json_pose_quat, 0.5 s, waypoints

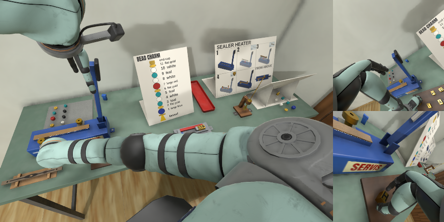R 484 3 32, 0 0 -100, 23 -97 0, 21, tips 13 16 104, 12 63 105, 6 36 62. L 434 -73 426, 0 0 -100, -100 0 0, 81, tips 13 10 103, 18 -89 104, 3 -90 105. Base. Camera 80 -46 661, 52 -40 -76, -59 -81 3
{"right": {"position": [0.484, 0.003, 0.032], "rotation": [0.000, 0.993, 0.117, 0.000], "gripper": 0.021, "thumb": [0.013, 0.016, 0.104], "index": [0.012, 0.063, 0.105], "middle": [0.006, 0.036, 0.062]}, "left": {"position": [0.434, -0.073, 0.426], "rotation": [0.000, -0.707, 0.707, -0.001], "gripper": 0.081, "thumb": [0.013, 0.010, 0.103], "index": [0.018, -0.089, 0.104], "middle": [0.003, -0.090, 0.105]}, "base": [0.000, 0.000, 0.000]}

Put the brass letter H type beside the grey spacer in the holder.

{"right": {"position": [0.484, 0.003, 0.030], "rotation": [0.000, 0.993, 0.121, -0.001], "gripper": 0.011, "thumb": [0.013, 0.023, 0.104], "index": [0.012, 0.054, 0.105]}, "left": {"rotation": [0.000, -0.707, 0.707, 0.001]}}
